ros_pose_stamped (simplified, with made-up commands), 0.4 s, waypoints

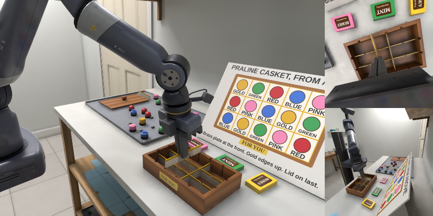R 418 -406 74, 18 -2 -98, -9 -100 0, 1. Base. Camera 9 -754 393, 65 68 -34, 72 -69 1
pose: {position: {x: 0.4182, y: -0.4057, z: 0.0739}, orientation: {x: 0.995, y: -0.042, z: 0.090, w: 0.004}}
gripper: {position: 0.0010}
base: {forward: 0.0000, left: 0.0000, turn_left: 0.000}

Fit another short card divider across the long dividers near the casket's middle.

pose: {position: {x: 0.4184, y: -0.4058, z: 0.0669}, orientation: {x: 0.995, y: -0.043, z: 0.090, w: 0.004}}
gripper: {position: 0.0003}
base: {forward: 0.0001, left: 0.0002, turn_left: 0.000}
